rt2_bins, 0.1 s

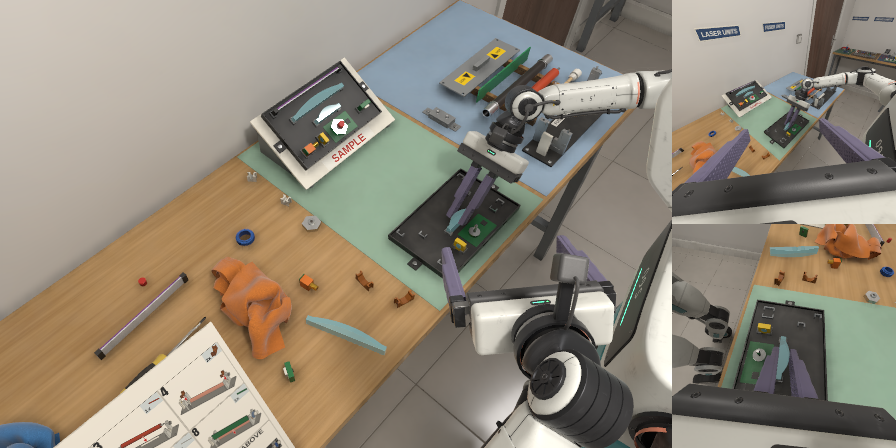R 452 -230 33, 12 59 -80, 98 -19 1, 19. L 307 74 391, 44 -75 -50, -82 -56 13, 128. Base. Camera 267 499 963, 34 -49 -80, -84 -54 -2

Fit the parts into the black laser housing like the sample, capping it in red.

0 128 128 128 128 128 128 229 128 128 128 128 128 128 0 128 128 128
